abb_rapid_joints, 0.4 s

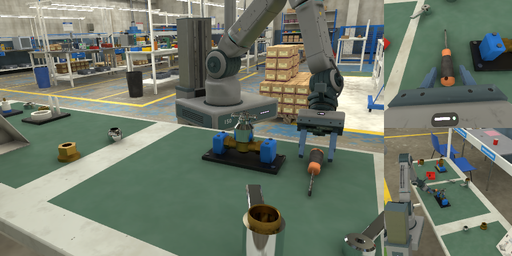R joints -13 39 -13 118 -91 33 -32, 584 -126 25, 38 -64 -68, -86 -51 0, 56. Torso joints 536. Base. Camera 964 -731 325, -80 51 -32, 54 84 -4
MoveAbsJ [-13.1,39.1,-13.3,118.1,-91.2,33.1,-32.3], vmax, fine, tool0;
g_MoveTo 56.3;
Set_torso [535.7];
Set_base [0.0,0.0,0.0];

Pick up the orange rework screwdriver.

MoveAbsJ [-12.5,40.2,-13.6,117.3,-92.5,32.5,-31.3], vmax, fine, tool0;
Set_base [-0.2,0.0,0.0];
